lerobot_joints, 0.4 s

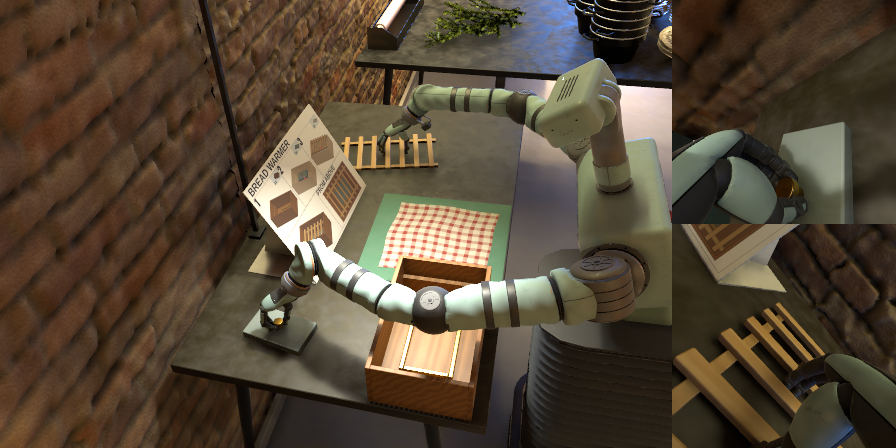R joints 65 74 -44 55 113 -61 -6, 666 -508 796, 0 0 -100, 98 21 0, 55, tips 13 6 104, 18 73 105, 4 74 105. L joints 90 35 -51 44 64 -88 87, 778 251 813, 0 0 -100, -83 -56 0, 11, tips 13 -27 104, 17 -51 105, 3 -49 105. Torso joints 125. Base. Camera 297 1089 1868, 27 -72 -64, -96 -27 -9
{"right_j1.pos": 65.2, "right_j2.pos": 73.8, "right_j3.pos": -43.6, "right_j4.pos": 55.2, "right_j5.pos": 113.0, "right_j6.pos": -61.4, "right_j7.pos": -5.7, "right_grip.pos": 68, "right_thumb_x.pos": 13.0, "right_thumb_y.pos": 6.3, "right_thumb_z.pos": 104.4, "right_index_x.pos": 18.0, "right_index_y.pos": 73.3, "right_index_z.pos": 105.0, "right_middle_x.pos": 3.6, "right_middle_y.pos": 74.0, "right_middle_z.pos": 105.1, "left_j1.pos": 89.9, "left_j2.pos": 35.2, "left_j3.pos": -51.3, "left_j4.pos": 43.6, "left_j5.pos": 63.7, "left_j6.pos": -88.0, "left_j7.pos": 87.2, "left_grip.pos": 14, "left_thumb_x.pos": 12.9, "left_thumb_y.pos": -26.8, "left_thumb_z.pos": 103.9, "left_index_x.pos": 17.3, "left_index_y.pos": -51.3, "left_index_z.pos": 104.9, "left_middle_x.pos": 3.4, "left_middle_y.pos": -49.4, "left_middle_z.pos": 104.8, "t1.pos": 124.8, "forward.pos": 0.0, "left.pos": 0.0, "turn_left.pos": 0.0}

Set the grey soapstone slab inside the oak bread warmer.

{"right_j1.pos": 65.0, "right_j2.pos": 74.0, "right_j3.pos": -43.5, "right_j4.pos": 55.5, "right_j5.pos": 113.1, "right_j6.pos": -61.3, "right_j7.pos": -5.8, "right_grip.pos": 50, "right_thumb_x.pos": 14.0, "right_thumb_y.pos": 26.8, "right_thumb_z.pos": 102.0, "right_index_x.pos": 17.6, "right_index_y.pos": 60.2, "right_index_z.pos": 104.0, "right_middle_x.pos": 3.6, "right_middle_y.pos": 67.2, "right_middle_z.pos": 104.3, "left_j1.pos": 89.6, "left_j2.pos": 36.2, "left_j3.pos": -50.9, "left_j4.pos": 45.7, "left_j5.pos": 64.3, "left_j6.pos": -89.5, "left_j7.pos": 88.2, "left_grip.pos": 0, "left_thumb_x.pos": 14.1, "left_thumb_y.pos": -39.5, "left_thumb_z.pos": 100.2, "left_index_x.pos": 16.9, "left_index_y.pos": -44.0, "left_index_z.pos": 102.9, "left_middle_x.pos": 3.6, "left_middle_y.pos": -45.1, "left_middle_z.pos": 103.2, "t1.pos": 125.1, "forward.pos": 0.0, "left.pos": 0.0, "turn_left.pos": 0.0}
